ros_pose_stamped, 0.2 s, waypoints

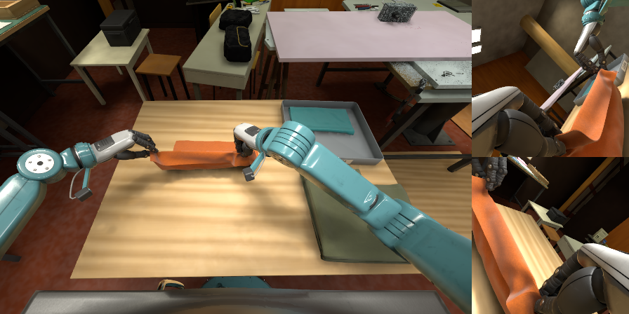R 491 -18 861, 17 10 -98, 85 49 20, 0, tips 16 37 125, 21 50 126, 5 51 126. L 487 246 866, 37 -45 -81, -53 62 -58, 0, tips 15 -39 126, 21 -53 126, 5 -49 127. Base. Head 0 55. Camera 160 0 1303, 57 0 -82, 0 -100 0
right_pose: {position: {x: 0.4911, y: -0.0177, z: 0.8609}, orientation: {x: 0.495, y: 0.863, z: 0.086, w: 0.051}}
right_gripper: {position: 0.0000}
right_thumb: {thumb_x: 0.0157, thumb_y: 0.0371, thumb_z: 0.1251}
right_index: {index_x: 0.0210, index_y: 0.0503, index_z: 0.1256}
right_middle: {middle_x: 0.0053, middle_y: 0.0508, middle_z: 0.1260}
left_pose: {position: {x: 0.4870, y: 0.2458, z: 0.8665}, orientation: {x: -0.327, y: 0.894, z: -0.289, w: 0.103}}
left_gripper: {position: 0.0000}
left_thumb: {thumb_x: 0.0151, thumb_y: -0.0387, thumb_z: 0.1256}
left_index: {index_x: 0.0212, index_y: -0.0529, index_z: 0.1262}
left_middle: {middle_x: 0.0048, middle_y: -0.0493, middle_z: 0.1267}
base: {forward: 0.0000, left: 0.0000, turn_left: 0.000}
head: {pan: 0.000, tilt: 0.961}

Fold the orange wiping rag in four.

right_pose: {position: {x: 0.4718, y: -0.0180, z: 0.8424}, orientation: {x: 0.492, y: 0.866, z: 0.078, w: 0.044}}
right_gripper: {position: 0.0002}
right_thumb: {thumb_x: 0.0200, thumb_y: 0.0740, thumb_z: 0.1064}
right_index: {index_x: 0.0185, index_y: 0.0267, index_z: 0.1132}
right_middle: {middle_x: 0.0048, middle_y: 0.0377, middle_z: 0.1189}
left_pose: {position: {x: 0.4677, y: 0.2454, z: 0.8487}, orientation: {x: -0.314, y: 0.898, z: -0.292, w: 0.099}}
left_thumb: {thumb_x: 0.0191, thumb_y: -0.0765, thumb_z: 0.1060}
left_index: {index_x: 0.0185, index_y: -0.0287, index_z: 0.1137}
left_middle: {middle_x: 0.0050, middle_y: -0.0354, middle_z: 0.1185}
base: {forward: -0.0001, left: -0.0001, turn_left: 0.000}
head: {pan: -0.002, tilt: 0.960}
